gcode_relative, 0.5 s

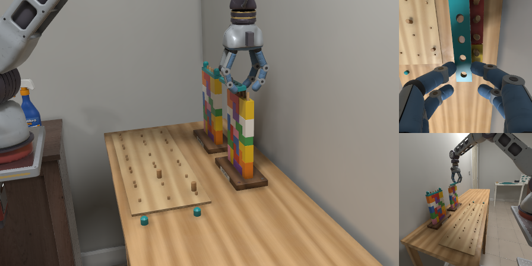R 877 -236 1119, -1 2 -100, 100 -1 -1, 18, tips 19 -20 149, 18 14 147, -18 26 146, -18 -26 147. Camera 498 -1220 1386, 24 91 -35, 96 -27 -4

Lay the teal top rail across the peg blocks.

G91 G1 X17.9 Y-0.6 Z-5.1 A3.0 B3.0 C-1.3 S3.1
